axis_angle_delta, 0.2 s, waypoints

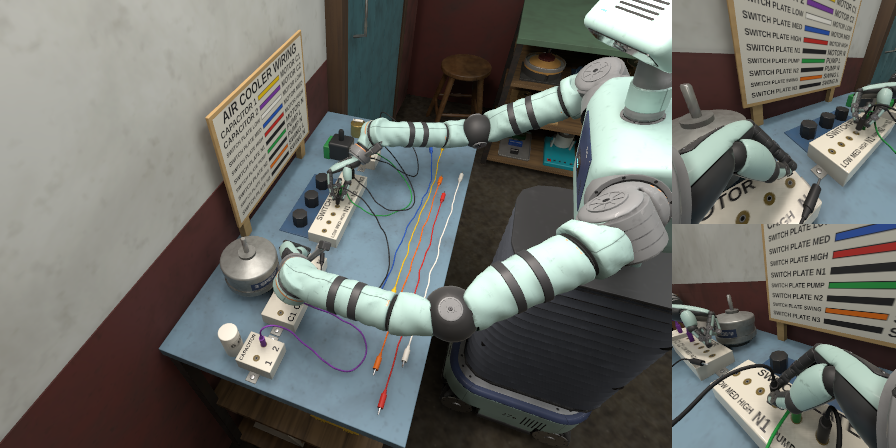R 651 67 828, -19 70 -69, 96 28 1, 2, tips 13 29 105, 14 48 106, 6 38 54. L 653 269 829, -20 -69 -69, -96 27 0, 0, tips 7 -39 103, 15 -38 104, 5 -36 60. Base. Camera 357 804 1581, 26 -63 -74, -93 -36 -2

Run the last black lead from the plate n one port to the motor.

right position: 0.0 0.0 -0.1; gripper: 0.0; thumb: 0.0 0.9 -0.3; index: 0.1 -0.9 -0.3; middle: 0.0 0.0 0.0
left position: 0.0 0.0 0.0; thumb: 0.6 0.1 0.1; index: -0.1 -0.4 0.1; middle: 0.0 0.0 0.1
base: 0.0 0.0 0.0
